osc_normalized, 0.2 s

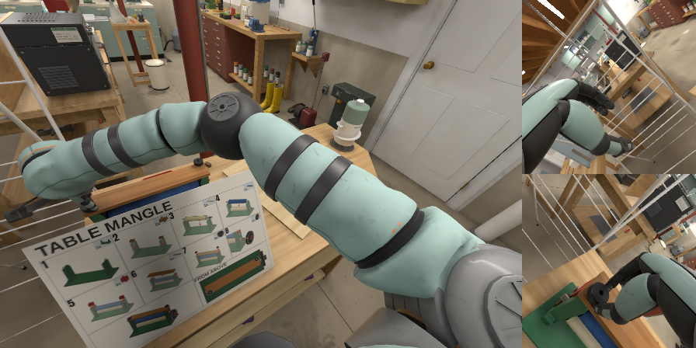R 588 122 185, 0 0 -100, 98 20 0, 8, tips 9 26 103, 13 54 105, 5 38 52. L 496 397 361, 39 0 -92, -92 0 -39, 46, tips 12 -10 105, 17 -69 106, 3 -69 105. Base. Head -31 37. Camera 141 -46 599, 59 -41 -69, -52 -85 7

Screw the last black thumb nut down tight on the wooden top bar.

[0.012, -0.027, -0.001, 0.000, 0.000, 0.000, 1.00, 0.000, 0.000, 0.000, 0.000, 0.000, 0.000, 0.000, 0.000, 0.000, 0.000, 0.002, -0.001, 0.000, 0.000, 0.000, -0.14, 0.000, 0.000, 0.000, 0.000, 0.000, 0.000, 0.000, 0.000, 0.000, -0.001, 0.001, 0.001, 0.000, 0.000]
